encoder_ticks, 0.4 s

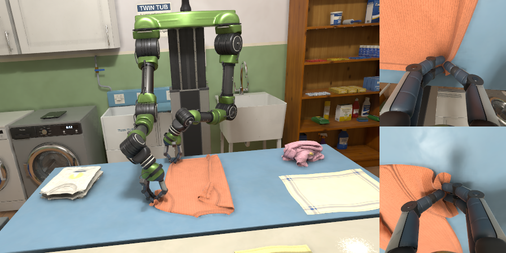R joints 5 32 58 39 -81 102, 678 -204 865, 0 0 -100, -35 -94 0, 0, tips 0 -5 140, 12 7 143, -12 7 143. L joints -47 -1 105 27 -74 137, 336 -125 868, 0 0 -100, 1 -100 0, 0, tips 0 10 146, 12 -4 147, -12 -4 146. Torso joints 677. Base. Camera 1620 -101 1458, -95 5 -31, 7 100 -6
2104,2415,2712,2491,1130,3211,0,0,-5,140,12,7,143,-12,7,143,1509,2040,3242,2350,1207,3612,0,0,10,146,12,-4,147,-12,-4,146,677,0,0,2048

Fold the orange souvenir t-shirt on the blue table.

2100,2412,2741,2485,1103,3216,0,0,10,132,12,-7,137,-12,-7,137,1518,2034,3251,2365,1205,3606,0,0,-18,129,12,16,135,-12,15,134,677,0,0,2048
